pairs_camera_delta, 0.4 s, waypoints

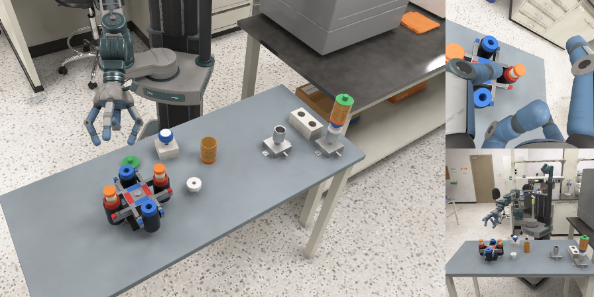R -305 -25 1093, 3 99 -10, -100 2 -8, 72, tips 0 -46 158, 93 0 158, 0 45 158, 23 0 99. Base. Camera 1055, 4 -69 -73

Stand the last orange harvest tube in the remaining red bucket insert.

position x=+3 y=-24 z=+16 rotation rx=+0.9 ry=-0.1 rz=+0.2 grip=+1 thumb thumb_x=+0 thumb_y=-1 thumb_z=+0 index index_x=+0 index_y=+0 index_z=+0 middle middle_x=+0 middle_y=+0 middle_z=+0 ring ring_x=+0 ring_y=+0 ring_z=+1 | base forward=+1 left=+0 turn_left=+0.0
